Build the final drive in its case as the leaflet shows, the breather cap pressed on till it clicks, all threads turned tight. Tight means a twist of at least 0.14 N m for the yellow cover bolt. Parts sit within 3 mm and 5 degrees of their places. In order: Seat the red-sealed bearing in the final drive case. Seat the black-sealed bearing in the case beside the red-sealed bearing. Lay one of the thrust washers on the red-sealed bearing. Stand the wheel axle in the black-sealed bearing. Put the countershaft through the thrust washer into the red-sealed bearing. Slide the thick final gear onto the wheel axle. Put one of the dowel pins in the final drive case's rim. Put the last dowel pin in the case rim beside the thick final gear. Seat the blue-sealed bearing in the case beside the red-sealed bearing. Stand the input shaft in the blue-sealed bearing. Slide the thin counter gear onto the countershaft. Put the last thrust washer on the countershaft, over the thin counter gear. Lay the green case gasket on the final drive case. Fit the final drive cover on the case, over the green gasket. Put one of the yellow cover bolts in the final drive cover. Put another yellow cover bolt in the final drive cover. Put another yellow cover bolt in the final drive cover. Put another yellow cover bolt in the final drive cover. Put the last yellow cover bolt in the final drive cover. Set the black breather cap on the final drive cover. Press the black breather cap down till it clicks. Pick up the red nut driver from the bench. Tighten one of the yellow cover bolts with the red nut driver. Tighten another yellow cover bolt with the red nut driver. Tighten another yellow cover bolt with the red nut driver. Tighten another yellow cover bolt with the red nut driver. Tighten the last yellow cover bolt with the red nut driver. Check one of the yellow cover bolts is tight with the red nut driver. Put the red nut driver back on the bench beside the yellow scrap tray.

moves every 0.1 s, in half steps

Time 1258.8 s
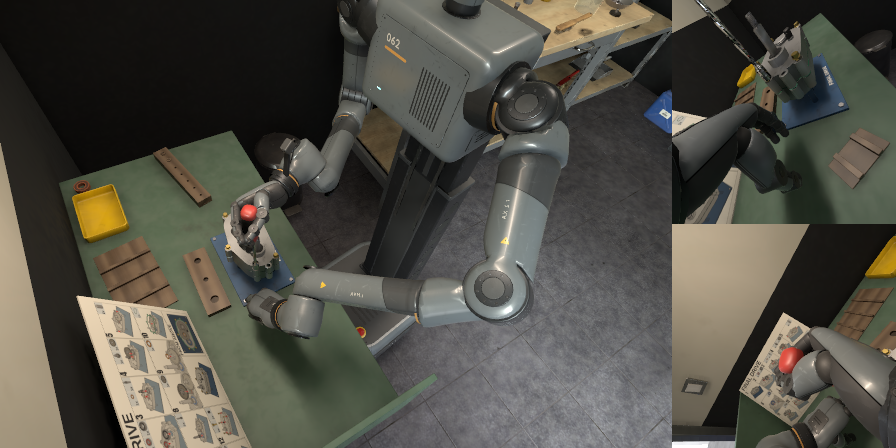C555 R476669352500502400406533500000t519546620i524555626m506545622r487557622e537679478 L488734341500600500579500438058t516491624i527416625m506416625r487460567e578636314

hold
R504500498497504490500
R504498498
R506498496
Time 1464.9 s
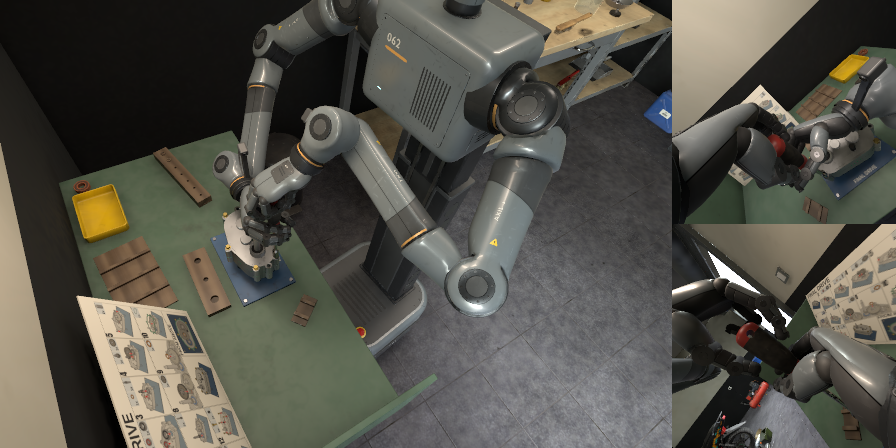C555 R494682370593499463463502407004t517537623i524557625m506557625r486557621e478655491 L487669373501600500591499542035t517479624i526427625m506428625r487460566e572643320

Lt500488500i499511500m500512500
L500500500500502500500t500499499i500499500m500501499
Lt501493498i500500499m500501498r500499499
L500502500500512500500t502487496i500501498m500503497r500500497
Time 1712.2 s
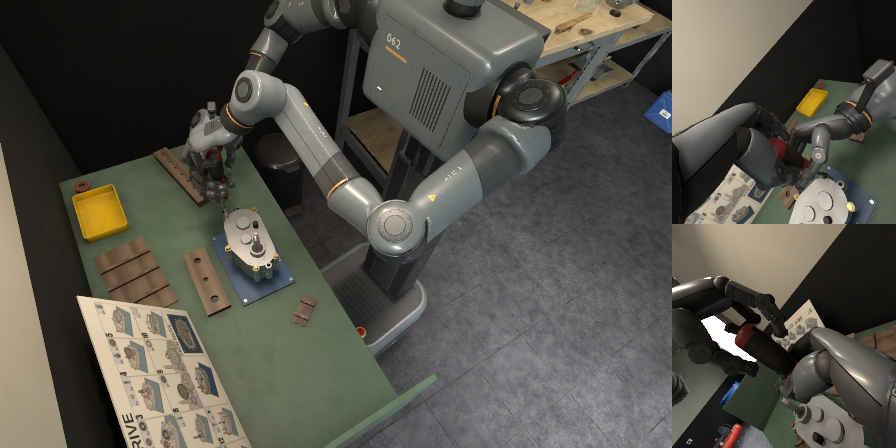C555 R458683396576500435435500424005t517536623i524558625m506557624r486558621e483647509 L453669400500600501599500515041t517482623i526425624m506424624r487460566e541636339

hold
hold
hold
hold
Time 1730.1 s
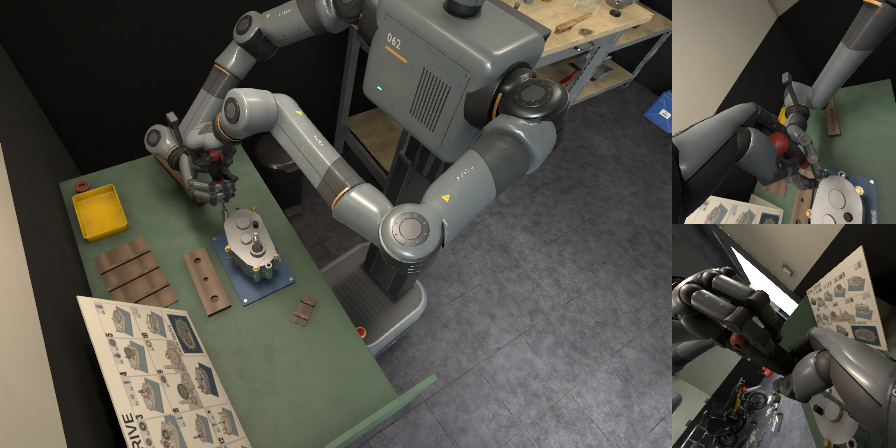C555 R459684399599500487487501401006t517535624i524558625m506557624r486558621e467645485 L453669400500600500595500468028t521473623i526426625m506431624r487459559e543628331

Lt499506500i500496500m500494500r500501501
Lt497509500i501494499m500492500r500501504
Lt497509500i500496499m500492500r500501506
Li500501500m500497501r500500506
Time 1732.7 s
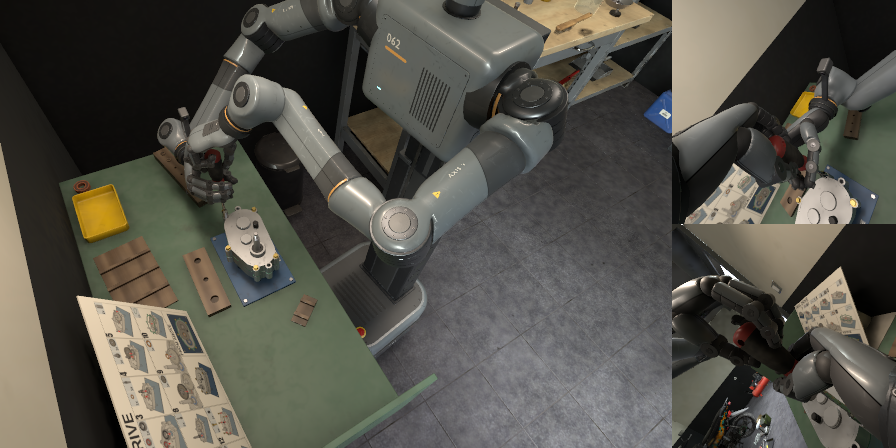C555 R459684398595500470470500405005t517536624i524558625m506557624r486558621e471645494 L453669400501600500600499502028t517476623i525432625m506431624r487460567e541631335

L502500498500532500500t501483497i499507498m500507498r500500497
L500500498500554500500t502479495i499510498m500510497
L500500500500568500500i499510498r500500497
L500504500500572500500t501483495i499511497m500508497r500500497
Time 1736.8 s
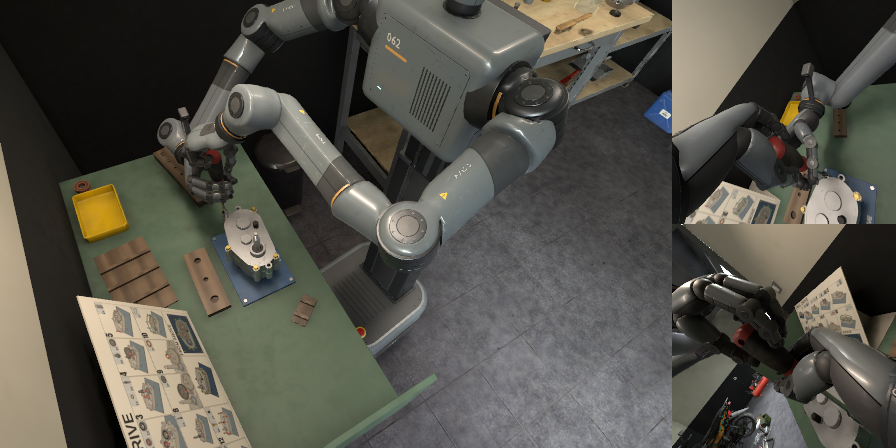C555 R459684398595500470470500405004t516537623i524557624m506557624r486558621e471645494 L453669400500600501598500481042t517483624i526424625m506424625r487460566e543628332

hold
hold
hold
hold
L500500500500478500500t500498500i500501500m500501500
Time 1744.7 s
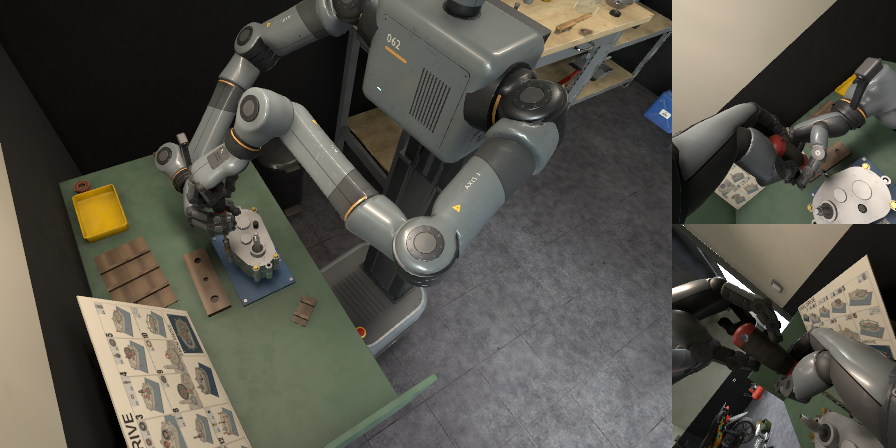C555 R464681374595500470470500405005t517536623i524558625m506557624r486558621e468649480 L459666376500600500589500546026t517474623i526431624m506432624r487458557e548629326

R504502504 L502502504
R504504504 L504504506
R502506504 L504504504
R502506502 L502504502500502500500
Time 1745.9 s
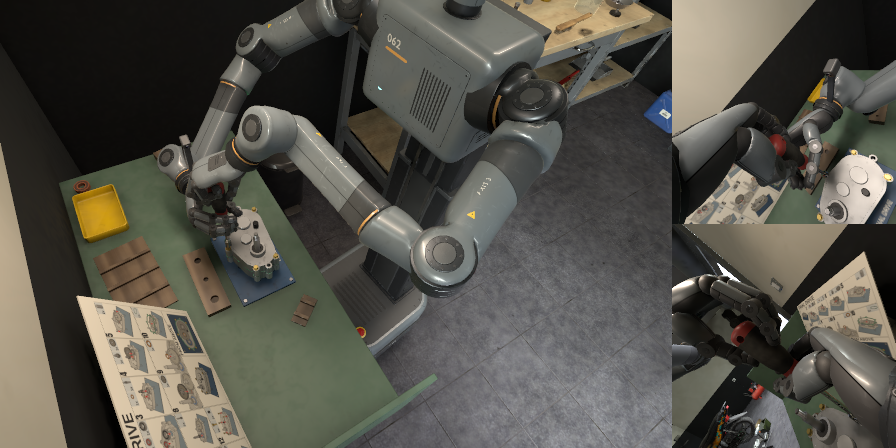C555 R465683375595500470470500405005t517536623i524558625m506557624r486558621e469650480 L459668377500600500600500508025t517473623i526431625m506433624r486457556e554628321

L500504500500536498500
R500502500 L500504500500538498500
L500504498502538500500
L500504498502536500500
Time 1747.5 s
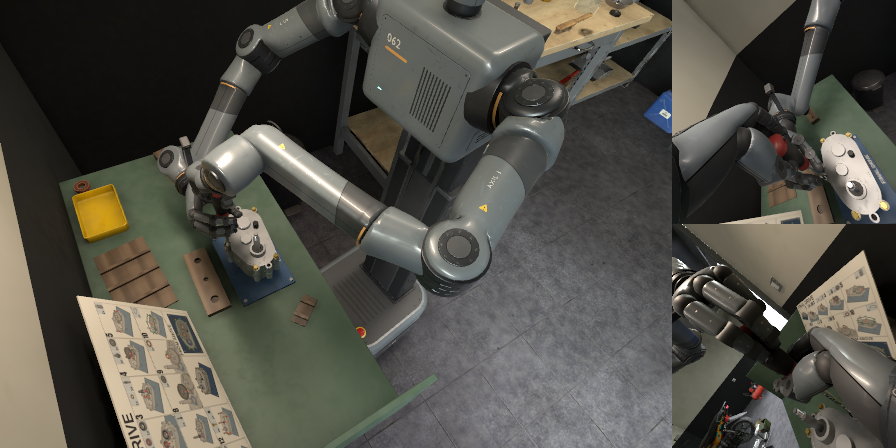C555 R465684375595500470470500405005t517536623i524558625m506557624r486558621e469650480 L459669377500600501568500427025t518474623i526431625m506433624r486457556e554620319

Lt500484496m500507498
hold
hold
R500500502
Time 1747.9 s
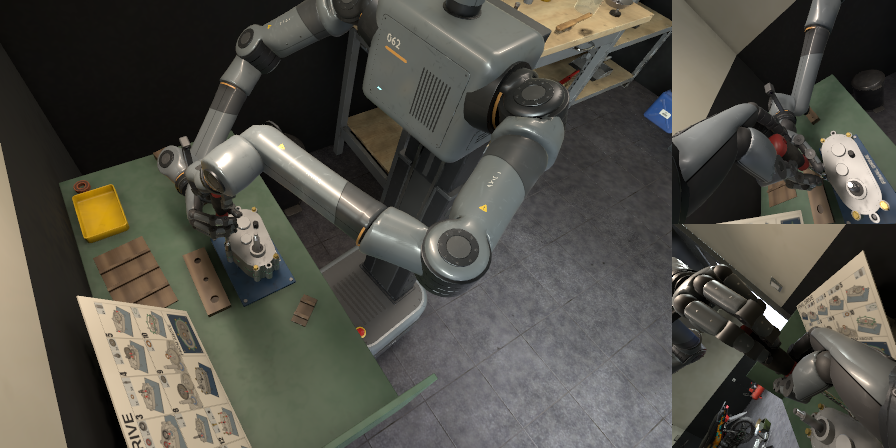C555 R465684375595500470470500405005t517536623i524558625m506557624r486558621e469650480 L459669377500600501569500427025t518474623i526431625m506433624r486457556e554620319

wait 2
Lt499485496i500508498
hold
Lt500492498i500504499m500503499
L498500498t501500500i500500501m500501500
Lt500501500i500499500m500499500
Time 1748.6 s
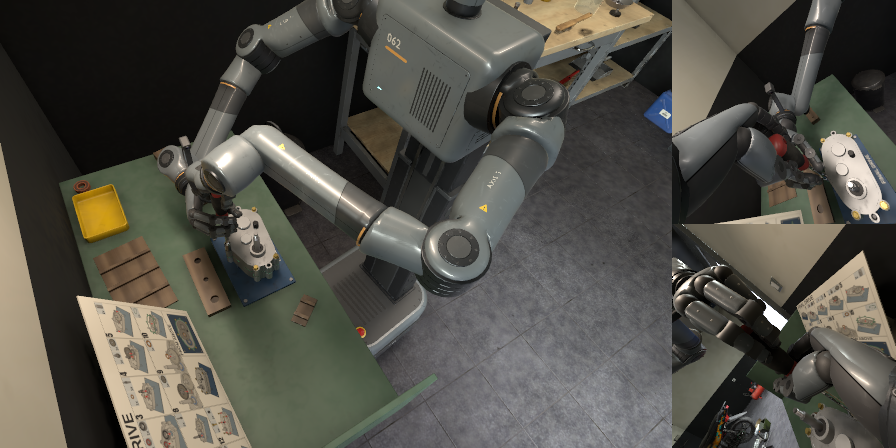C555 R464684375595500470470500405005t517536623i524558625m506557624r486558621e469650480 L459669377500600501569500427026t518474623i526430625m506433625r486457556e554620319

Lt500502500i500499500m500498500
Lt500502500i500498500m500497500
Lt500502500i500497500m500497500
Lt499506500i501494500m500493500r500502504
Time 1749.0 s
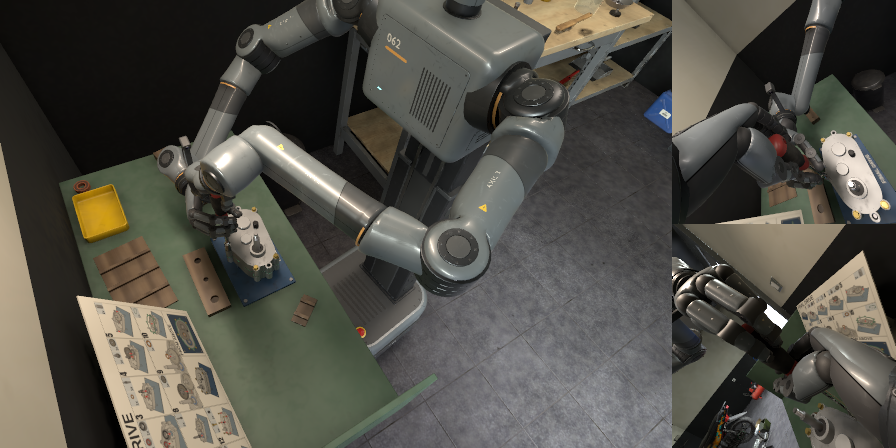C555 R464684375595500470470500405005t517536623i524558625m506557624r486558621e469650480 L459669377500600501568500427031t518477623i526428625m506430625r486457556e554620319

Lr500503506
R500500500 Li500497499r500503507
L500500500500496500500r500501506e500492498
Re504506498 L500500500500472500500r500500504
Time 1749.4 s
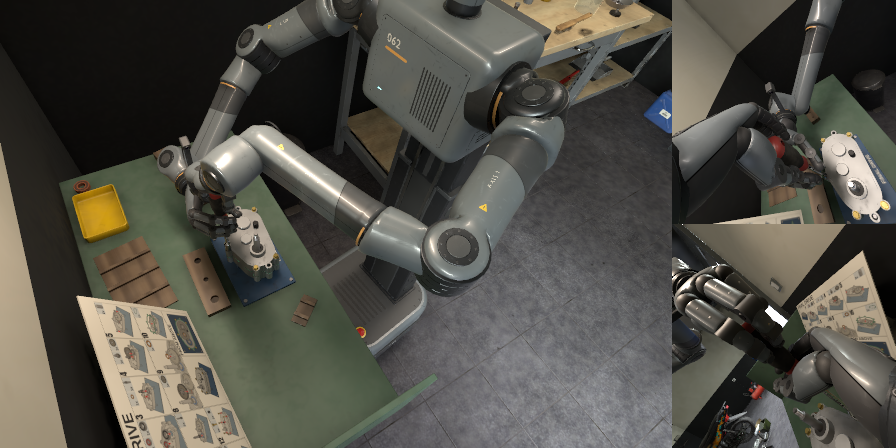C555 R464684375595500470470500405005t517536623i524558625m506557624r486558621e469650480 L459669377500600501569500428042t517482623i526424625m506424625r487460564e554619319

L502500500500446500500
L502500502500434500500r500500501
L502500502500436502500r500500501
L500500500500460502500
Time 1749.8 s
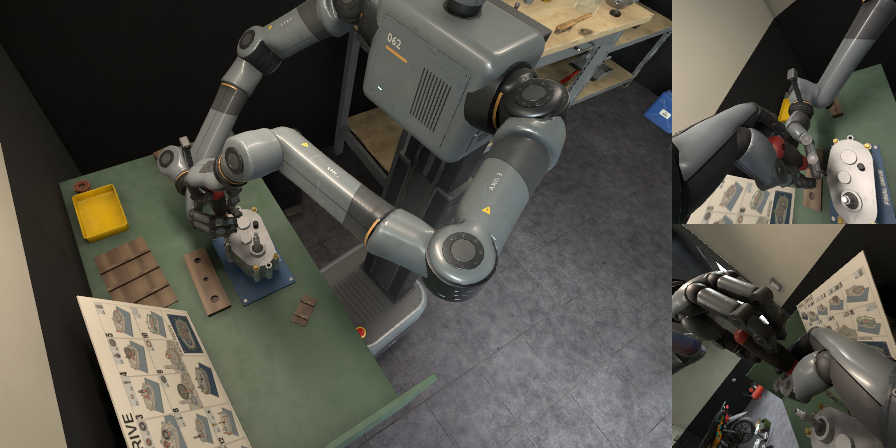C555 R465684375595500470470500405005t517536623i524558625m506557624r486558621e470651480 L459669377500600501594500465042t517482623i526424624m506424625r487460566e557621318

L498500500500486500500
hold
L500500500500500500500
hold
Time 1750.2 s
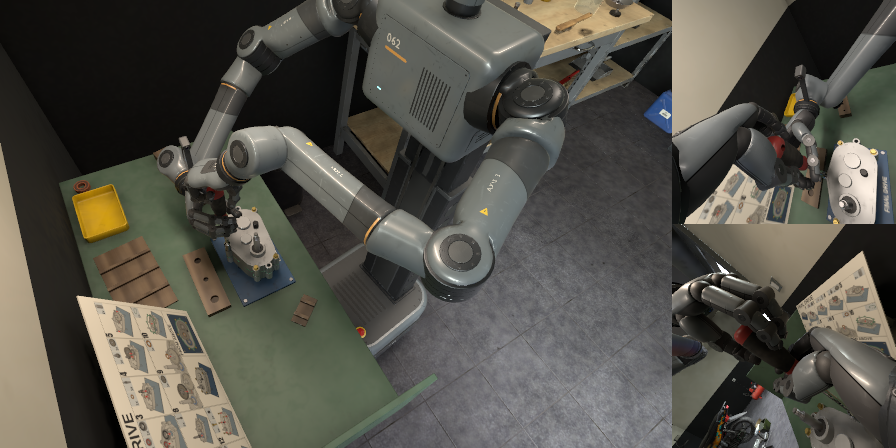C555 R464684375595500470470500405005t517536623i524558625m506557624r486558621e470651480 L459670377500600501596500471042t517482623i526424624m506424625r487460567e557622318

hold
R500500498500508500500
R498500496500518500500
R500500498500528500500
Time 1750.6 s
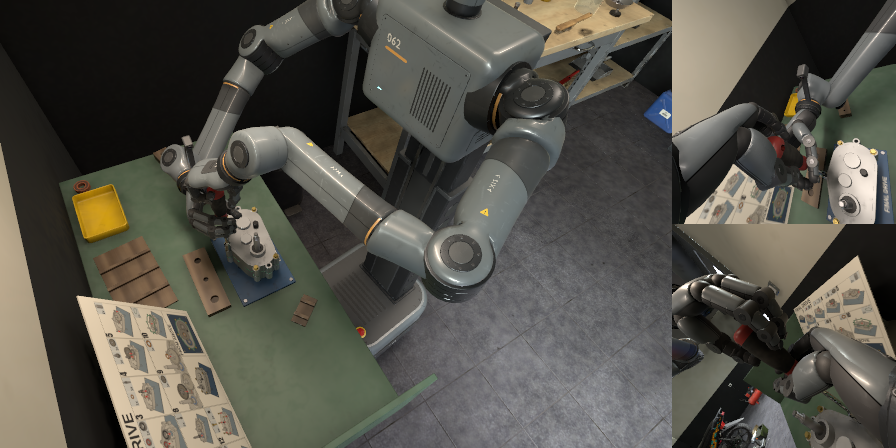C555 R464684374593500464464500407005t517536623i524558625m506557624r486558621e471652482 L459670377500600501596500471042t517482623i526424624m506424625r487460567e557622318

R500500498500534500500
R500500498500538500500
R498500498500540500500
R500500496500540500500
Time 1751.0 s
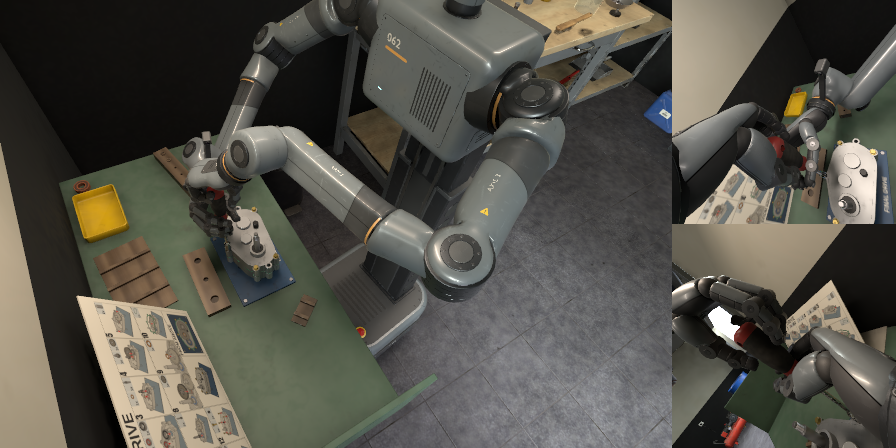C555 R463684373582500443443500418005t517536623i524558625m506557624r486558621e479655493 L459669377500600501596500471042t517482623i526424624m506424625r487460567e557622318

R500500496500538500500
R498500498500530500500
R498500500500522498500
R500500498498514498500
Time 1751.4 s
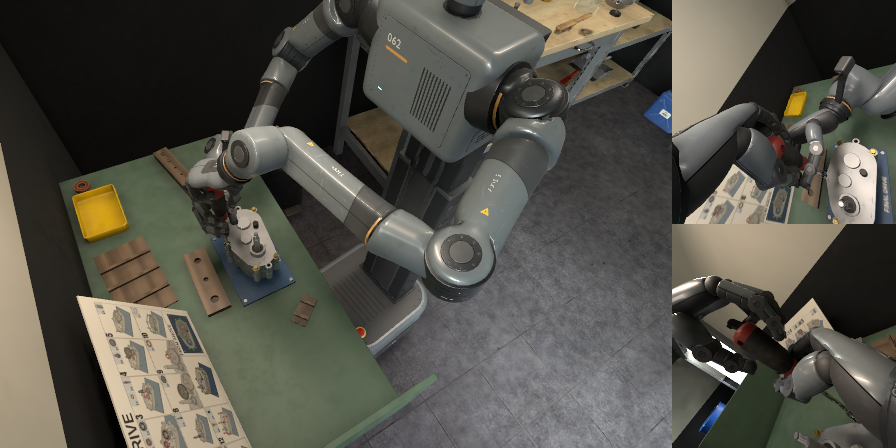C555 R462684372564501423423501436005t517536623i524558625m506557624r486558621e490661499 L459669377500600501596500471042t517482623i526424624m506424625r487460567e557622318

hold
R500500500500500500500
hold
hold
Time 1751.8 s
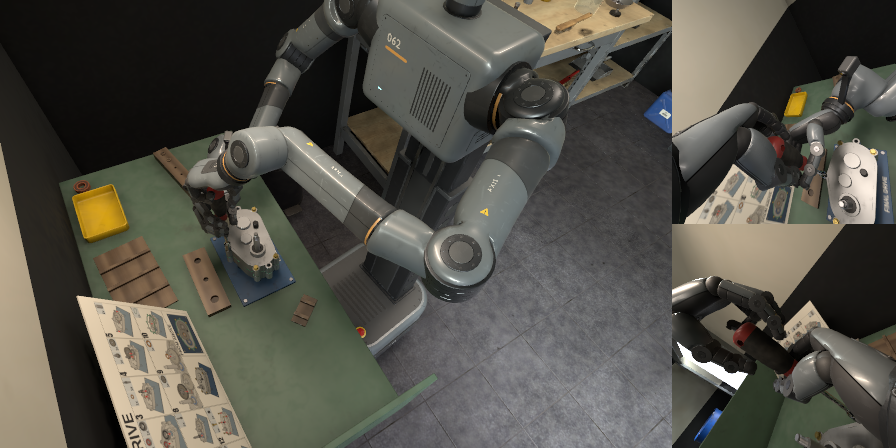C555 R462684372562500422422501438005t517536623i524558625m506557624r486558621e491662499 L459670377500600501596500471042t517482623i526424624m506424625r487460567e557622318

L502500500500538500500t500498500i500502500m500502500
L502500500498576500500t500497500i500501500e490458495
L498498498500566500500t500491499i500504500m500504499r500500498
L498498500502532500500t500496500i500504500m500505500r500500501
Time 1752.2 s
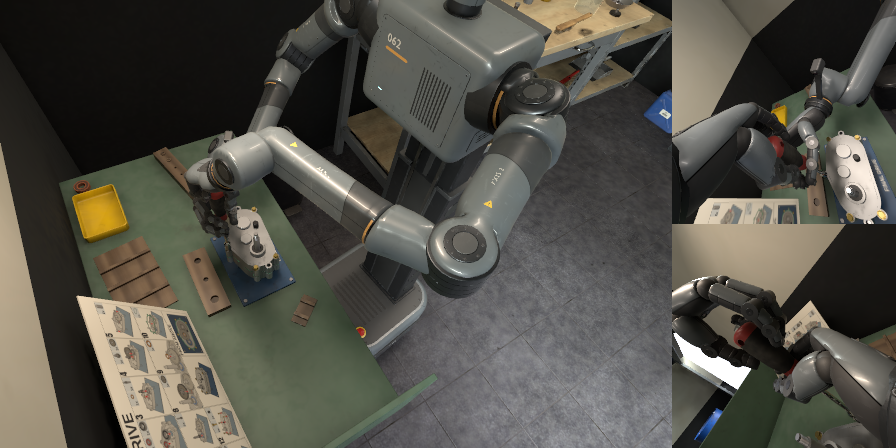C555 R462684372562500422422501438005t517536623i524558625m506557624r486558621e491662499 L459670377500600500578500437037t517479623i526425624m506426624r487460566e555616317

R500500500 L500498502502510500500t500492500i499509500m500510500r500500501
L500498500500504500500t500499500i500503500m500502500r500500501
L500500498500516500500t501492499i500503500m500502499r500500498
L500500498500534500500t501484496i500504499m500505497r500500497
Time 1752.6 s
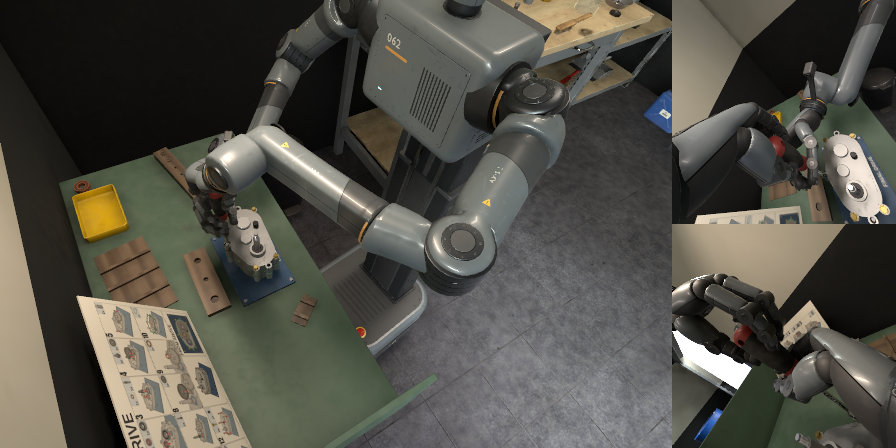C555 R462684372562500422422501438005t517536623i524558625m506557624r486558621e491662499 L459670377500600500571500430029t517476623i526431625m506430625r487460567e554616318

L500500500500548500500r500500497
L500498502500554500500t500490497m500505498r500500497
L500498502500554500500t498488497i499508498m500509498r500500497
L500498502500550500500t498486496i499508498m500510497r500500497
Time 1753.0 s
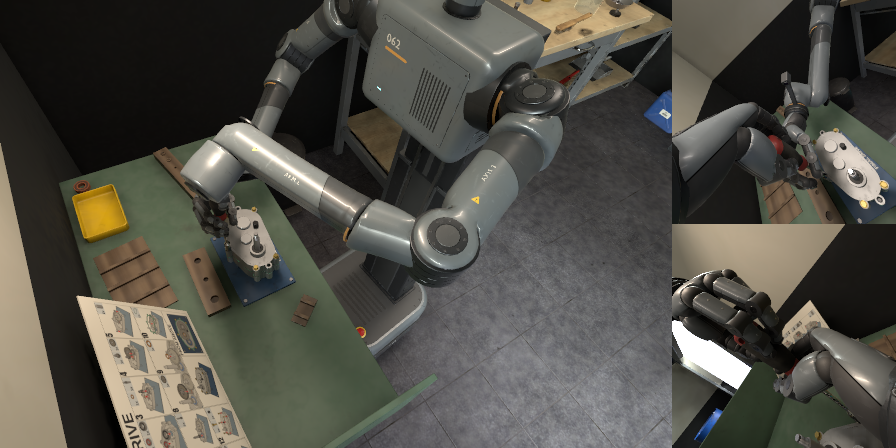C555 R462684372562500422422501438005t517536623i524558625m506557624r486558621e491662499 L459670377500600501541501409024t519472623i525432624m506430624r487460563e549618322

L500498500500534500500t498484496i499508498m500511497r500500497
L500498500500516500500t497483495r500500497
hold
Lt495484495m500511496r500499498
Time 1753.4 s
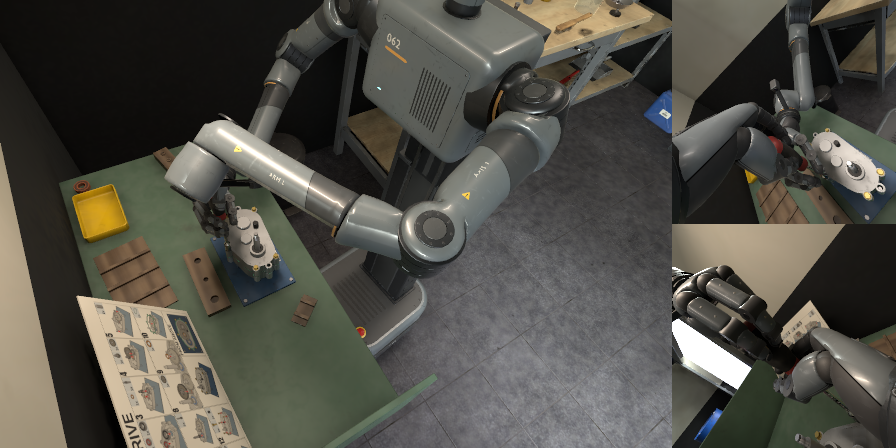C555 R462684372562500422422501438005t517536623i524558625m506557624r486558621e491662499 L459670377500600501526501403022t521471623i525434624m506431624r487460559e546618325

Lt496485495i500505499
Lt498493498i500502499m500505498
Lt501500500i500499500m500500501r500501501
Lt500501500m500499500
Lt499501500i500498500m500498500
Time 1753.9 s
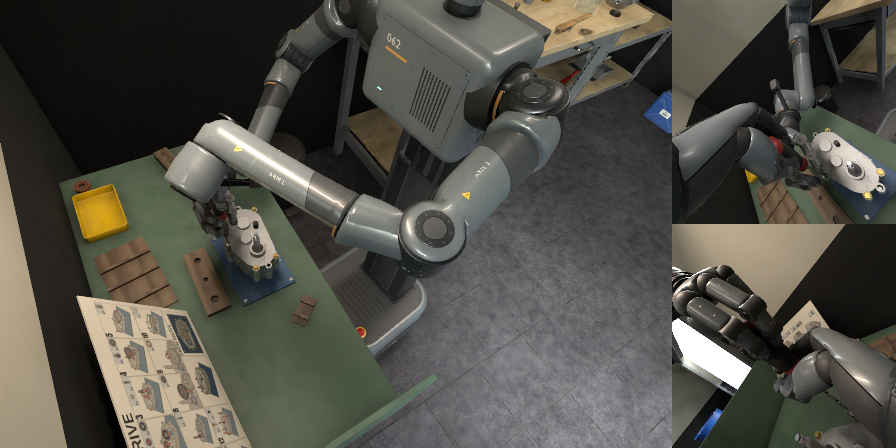C555 R462684372562500422422501438005t517536623i524558625m506557624r486558621e491662499 L459669377500600501526501403024t522472623i525433624m506430625r487460559e546618325

Lt499502500i500498500m500498499
Lt499503500i500496500m500497500
Lt497509500i501494501m500493500r500500503
Li501494501m500495500r500500505
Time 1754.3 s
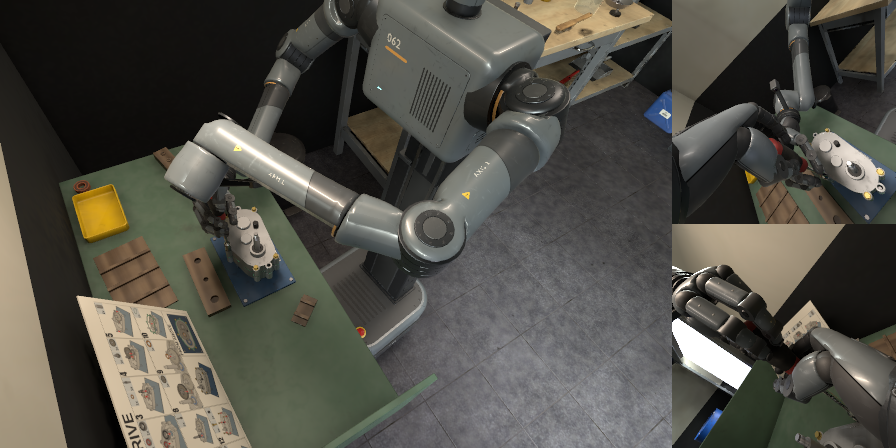C555 R462684372562500422422501438005t517536623i524558625m506557624r486558621e491662499 L459669377500600501525501403032t521476623i526429624m506426625r487460560e546618325

Lt497506501i500495501m500498500r500500505
Lt498503500r500500505
hold
Li500499500
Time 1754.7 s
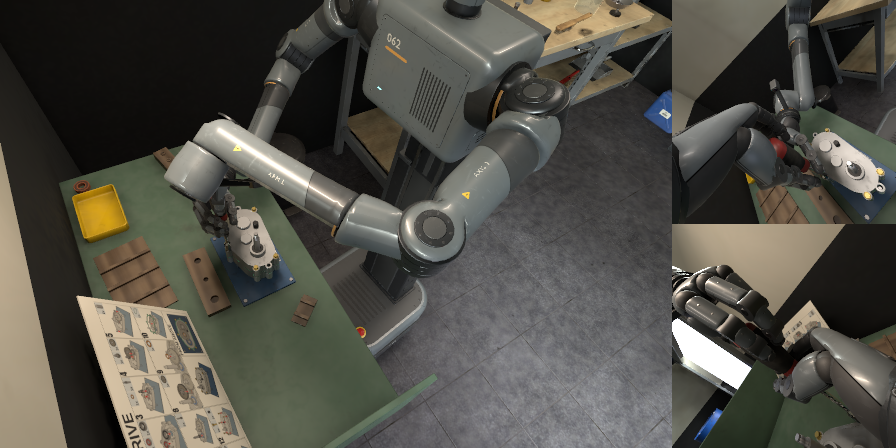C555 R462684372562500422422501438005t517536623i524558625m506557624r486558621e491662499 L459669377500600501525501403042t518482623i526425625m506424625r487460566e546618325

Lt499500500
hold
hold
hold
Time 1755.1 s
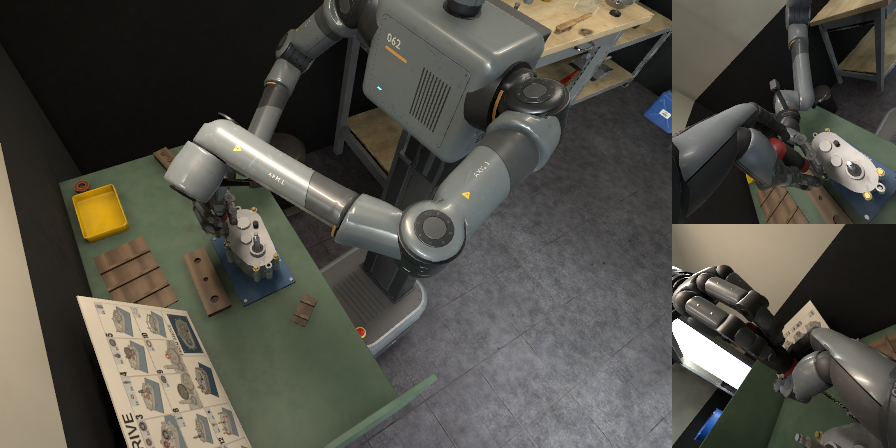C555 R462684372562500422422501438005t517536623i524558625m506557624r486558621e491662499 L459669377500600501525501403042t517482623i526424625m506424625r487460566e546618325

hold
L500500500500472500500e519490481
L500500500500444500500
L502500500500436500500
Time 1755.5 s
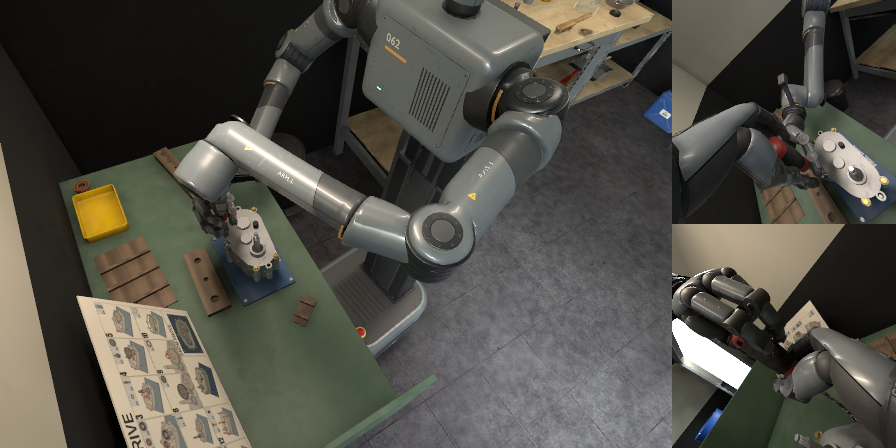C555 R462684372562500422422501438005t517536623i524558625m506557624r486558621e491662499 L459670377500600500545500411042t517482623i526424625m506424625r487460566e549616321

L504500500500440500500
L502498502500464502500
L500500502502488502500
hold
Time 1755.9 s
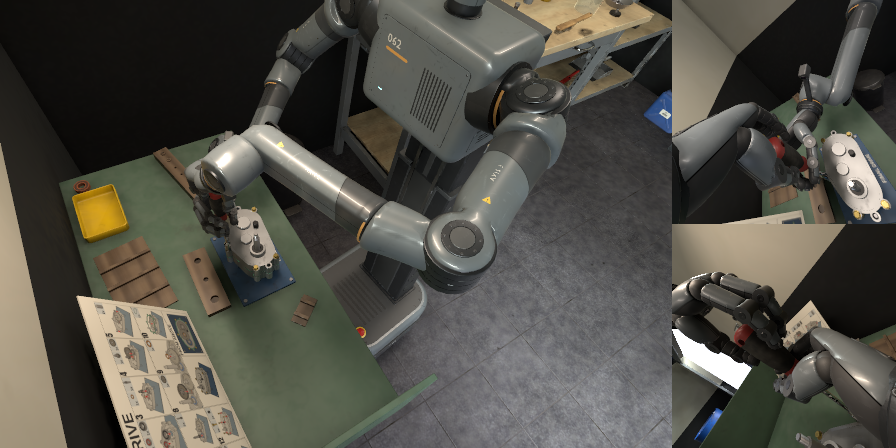C555 R462684372563500422422501438005t517536623i524558625m506557624r486558621e491662499 L459669377500600501568501427042t517482623i526424625m506424625r487460566e554615318

hold
hold
hold
hold
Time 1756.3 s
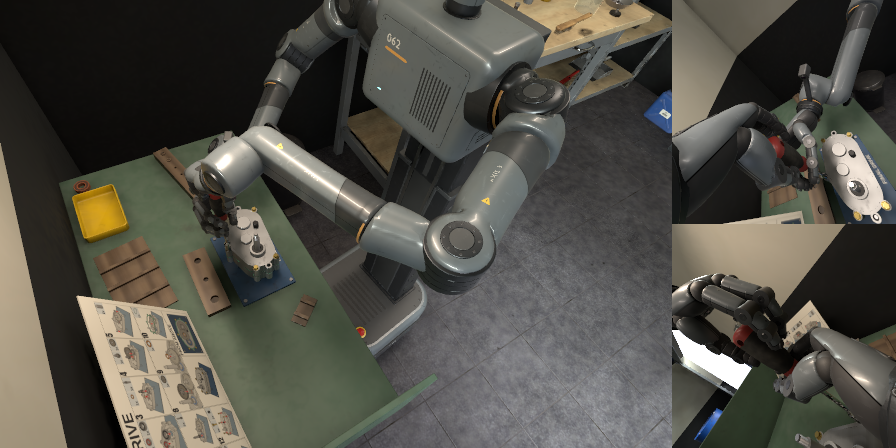C555 R462684372562500422422501438005t517536623i524558625m506557624r486558621e491662499 L459670377500600501568501427042t517482623i526424625m506424625r487460566e554615318

L500500498498500498500
L500500498
L500500500500500500500
hold
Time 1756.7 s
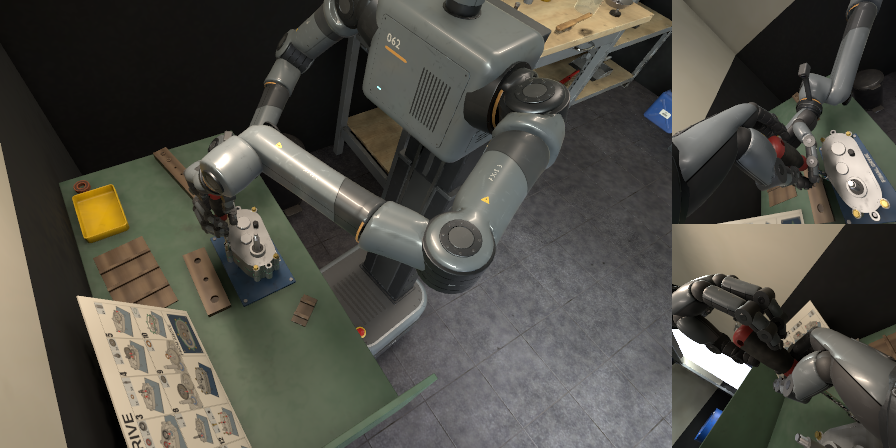C555 R462684372562500422422501438005t517536623i524558625m506557624r486558621e491662499 L459670377500600500568500427042t517482623i526424625m506424625r487460566e554615318

hold
L502498500500494500500t500495500i499506500m500506500
L502498500500490500500t500489500i499512500m500511500
Lt500488500i499513500m500512500
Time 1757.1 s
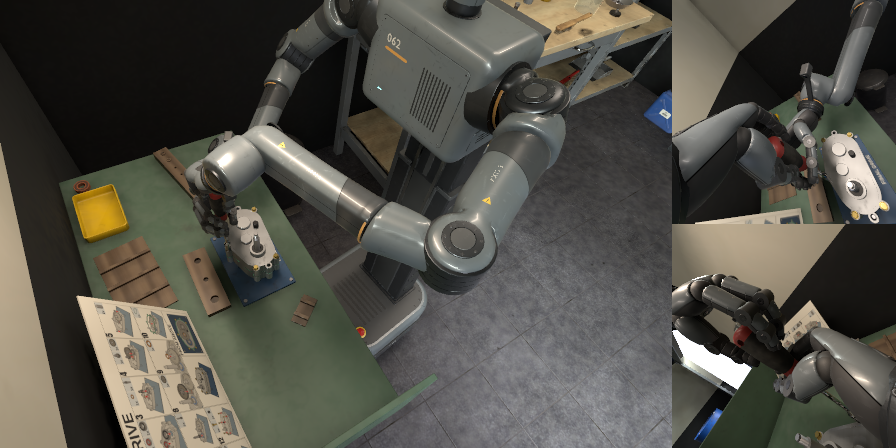C555 R462684372562500422422501438005t517536623i524558625m506557624r486558621e491662499 L459669377500600500571500429033t517478623i526429625m506429625r487460566e554615318

L500500500500504500500t500490500i499506500m500505500
L500500500500520500500t501496499i500503499m500503499
L500502498500536500500t502485496i499507498m500507497r500499498
L500502498500546500500t502476492i499513496m500512495r500500497
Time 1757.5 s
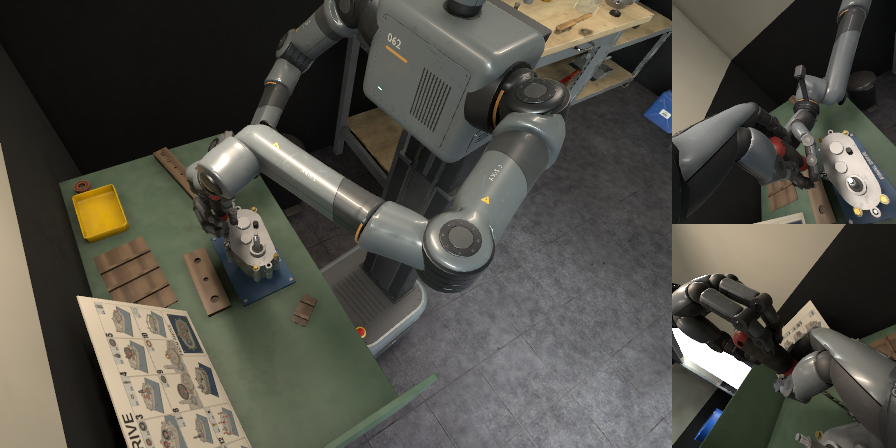C555 R462684372562500422422501438005t517536623i524558625m506557624r486558621e491662499 L459669376500600500560500420026t518475624i525434625m506432625r487460566e553616319

L500500500500548500500m500512495
L500500502500546500500t498483495i499510497m500509497r500500497
L500498502500540500500t497481494i499512496m500510496r500500497
L500498500500524500500t496479493i499513496m500511496
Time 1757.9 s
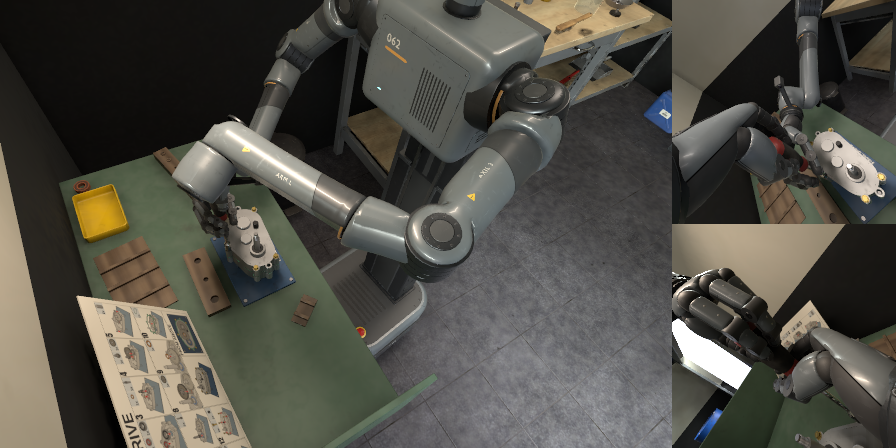C555 R462684372562500422422501438005t517536623i524558625m506557624r486558621e491662499 L459670377500600501531501405022t521473623i525435625m506433624r487460562e547617323

Lt497476492i499512496m500512495r500500497
Lt496477492
Lr500499497
Lt495477492m500513495
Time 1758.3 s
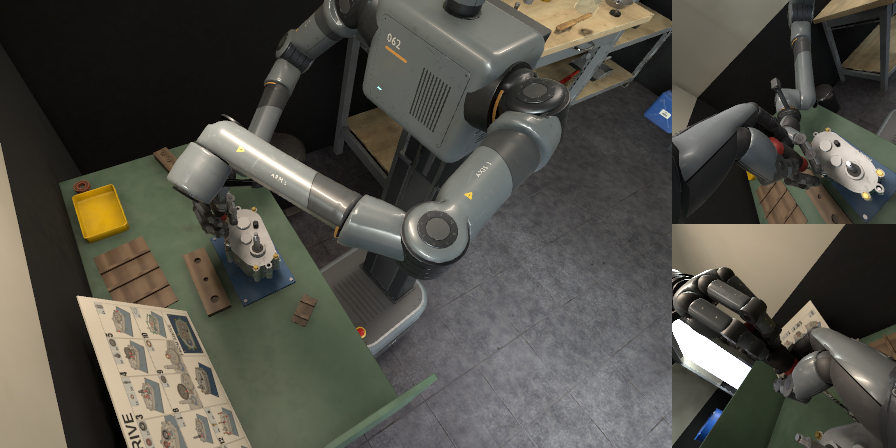C555 R462684372562500422422501438005t517536623i524558625m506557624r486558621e491662499 L459670376500600501528501404021t521472623i525436624m506433624r487459559e547617324

hold
L500498502r500499499
hold
L500498502
Lt494477492r500499499
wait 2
Lt496488497i500505499m500507498
Lt501500500i500499500m500501500r500501501
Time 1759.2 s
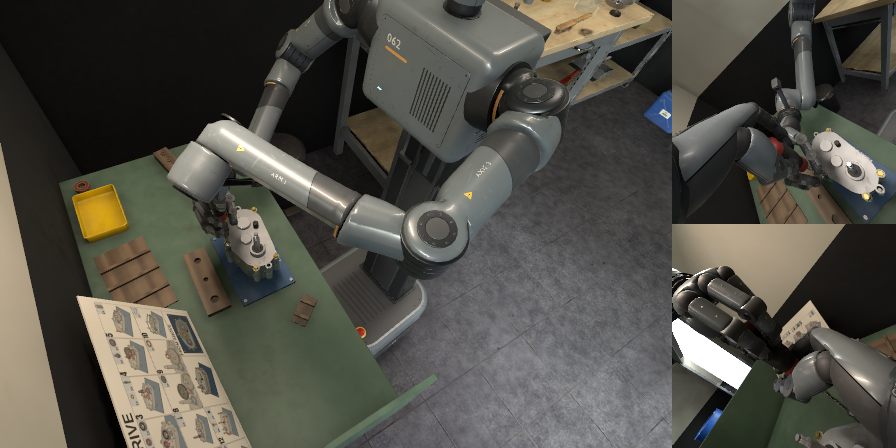C555 R462684372562500422422501438005t517536623i524558625m506557624r486558621e491662499 L459669377500600500529500404022t520473623i525436624m506433625r486457556e546617324

L498498502t500501500m500499500
Lt500501500i500498500m500498500
Lt499501500i500498500
Lt499502500i500497500m500498500
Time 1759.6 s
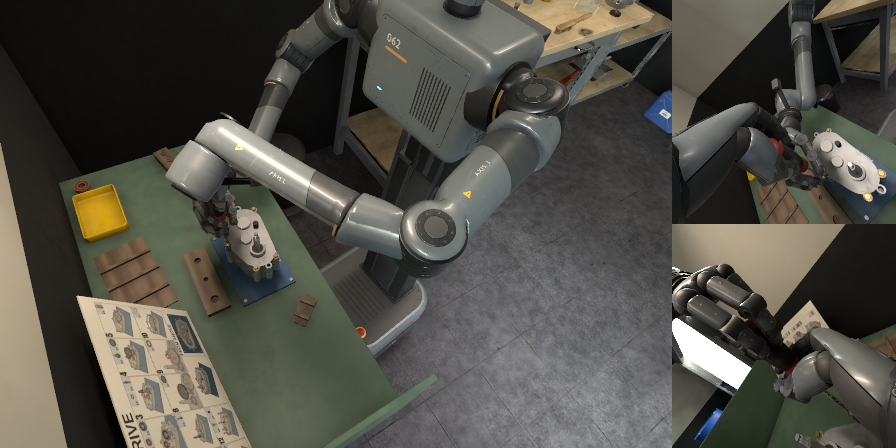C555 R462684372562500422422501438005t517536623i524558625m506557624r486558621e491662499 L459669377500600501528501404027t521475624i525434624m506430625r487458557e546617324

Lt498508500i501491500m500492499r500501503
Lt496510499r500501505
Lt497506500i501493500m500496500r500501505
Lt498502500r500500506
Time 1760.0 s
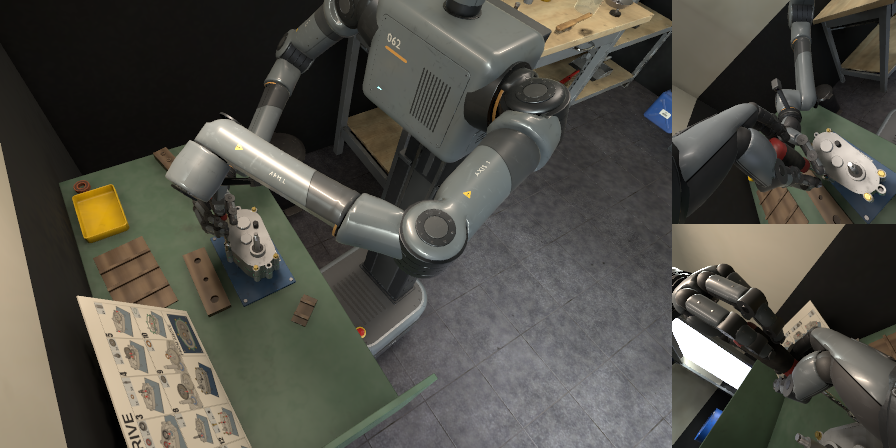C555 R462684372562500422422501438005t517536623i524558625m506557624r486558621e491662499 L459669377500600501528501404043t517484623i526425624m506423624r487459562e546617324

hold
Lr500500503
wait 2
Lr500500501
hold
L502500498
hold
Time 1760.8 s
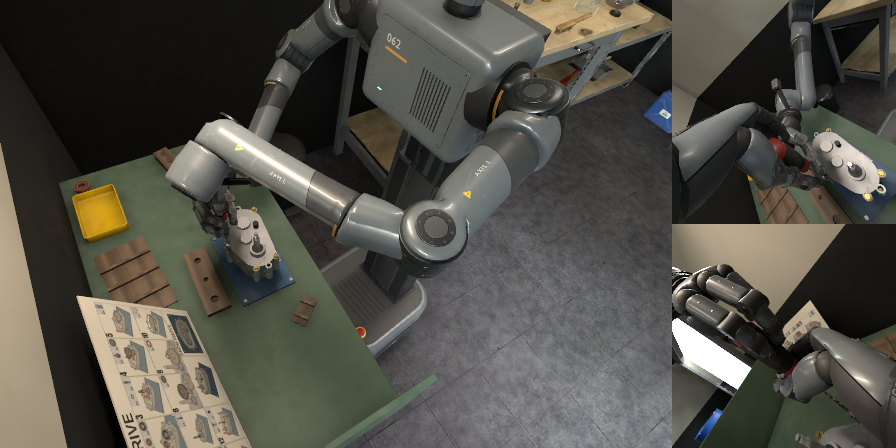C555 R462684372562500422422501438005t517536623i524558625m506557624r486558621e491662499 L459669377500600500528500404042t517483623i526424624m506424625r487459567e546617324

hold
hold
L500502502500478500500e513492487
L500502500500454500500
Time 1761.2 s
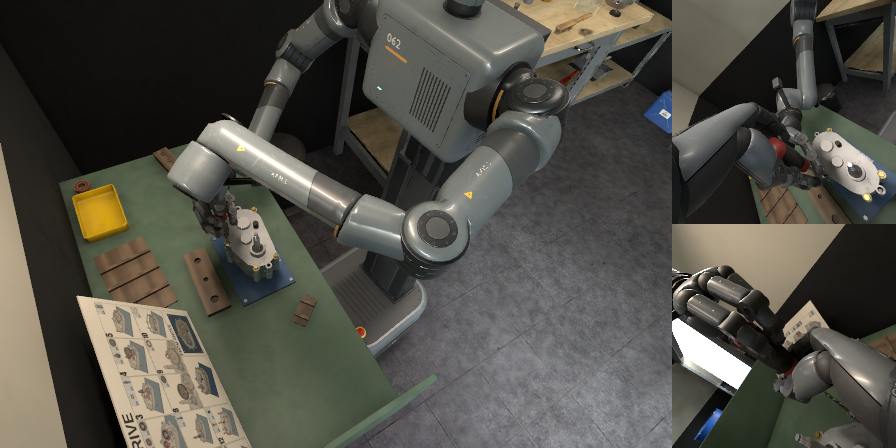C555 R462684372562500422422501438005t517536623i524558625m506557624r486558621e491662499 L459670377500600500534500406042t517483623i526424624m506424625r487459567e547617323

L502500498500446500500
L504500500500448500500
L502500500500468500500
hold
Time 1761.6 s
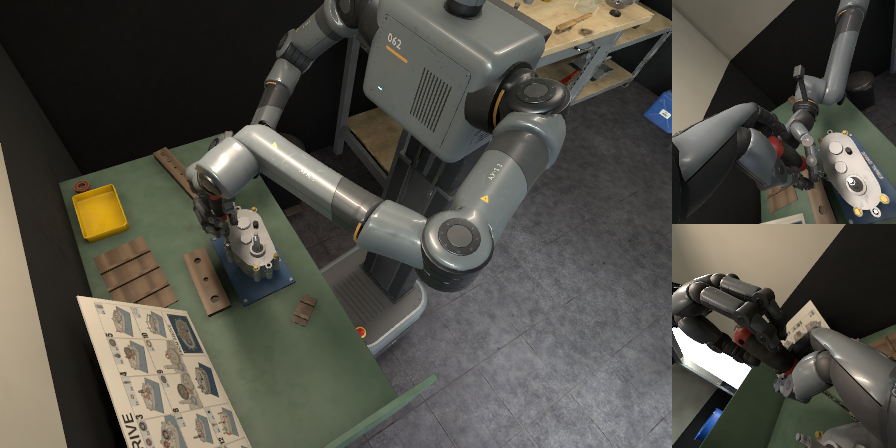C555 R463684372563500422422501437005t517536623i524558625m506557624r486558621e491662499 L459670377500600500564500423042t517483623i526424624m506424625r487459567e553615319

L498500502
L498500502500500500500
hold
Lt500497500i500502500m500503500
